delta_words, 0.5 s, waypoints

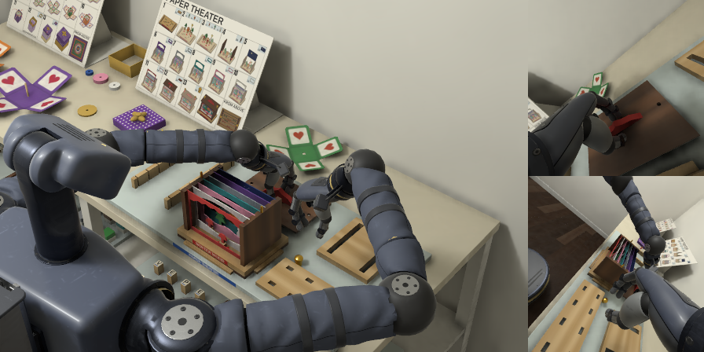R 88 1073 1175, 0 100 0, -75 0 66, 28, tips 15 25 125, 24 68 125, 6 68 125, -10 40 67, -22 39 59. L 30 1213 1455, 2 100 2, -65 3 -76, 30, tips 14 -24 124, 23 -69 126, 7 -69 125, -10 -40 66, -21 -39 60. Base. Camera 2066, 0 62 78, 100 1 0

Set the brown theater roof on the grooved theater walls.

R right 0 close 1t500500500i500500501m500500500r500501500l500500500 L right 0 close 12t501494500i500508500m500507500r500500500l500500500 B500500500
